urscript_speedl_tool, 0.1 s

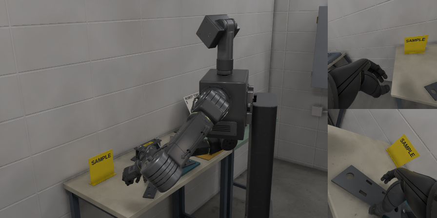R -79 831 1482, 3 99 10, -95 0 31, 67, tips 13 0 104, 20 79 106, 5 79 105, -8 34 55, -18 33 50. L -146 680 1219, 5 89 44, 100 -1 -10, 14, tips 13 -26 104, 20 -52 105, 5 -52 105, -9 -33 56, -18 -33 50. Base. Camera 870, -1 29 96, 100 3 0

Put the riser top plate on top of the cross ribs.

speedl(in_tool([0.005, -0.005, 0.042, -0.01, 0.00, -0.11]), a=5) # right
rq_move(42) # right
set_thumb([0.000, 0.000, 0.000]) # right
set_index([0.000, 0.000, 0.000]) # right
set_middle([0.000, 0.000, 0.000]) # right
set_ring([0.000, 0.000, 0.000]) # right
set_little([0.000, 0.000, 0.000]) # right
speedl(in_tool([0.000, 0.000, 0.000, 0.00, 0.00, 0.00]), a=5) # left
rq_move(210) # left
set_thumb([0.000, 0.000, 0.000]) # left
set_index([0.000, 0.000, 0.000]) # left
set_middle([0.000, 0.000, 0.000]) # left
set_ring([0.000, 0.000, 0.000]) # left
set_little([0.000, 0.000, 0.000]) # left
set_base([0.000, 0.000, 0.00])
